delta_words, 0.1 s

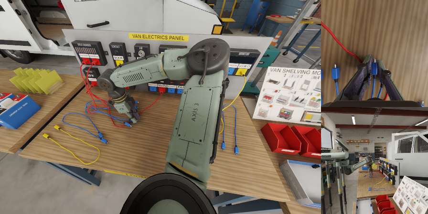R -139 497 395, 26 97 -1, -6 0 -100, 13. Base. Head 8 46. Camera 530, 0 72 70, 100 0 0

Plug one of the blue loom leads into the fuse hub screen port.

R right 38 up 1 near 1 ccw 6 close 13 B500500500
